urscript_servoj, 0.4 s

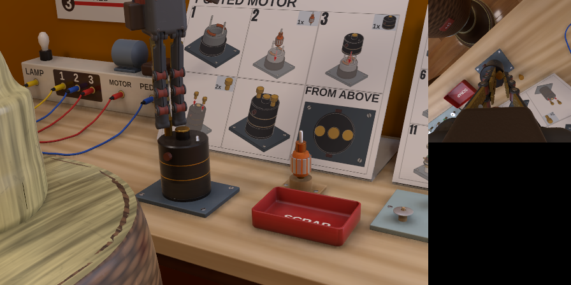R joints -9 -2 37 113 0 32 -136, 435 67 134, 0 0 -100, 58 81 0, 18. Torso joints 265. Camera -253 -459 411, 78 51 -36, 53 -85 -5
servoj([-0.1574, -0.0401, 0.6421, 1.9768, 0.0045, 0.5625, -2.3695])
rq_move(221)
set_torso([0.265])

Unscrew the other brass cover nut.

servoj([-0.1535, -0.0407, 0.6411, 1.9773, 0.0027, 0.5657, -2.9059])
rq_move(191)
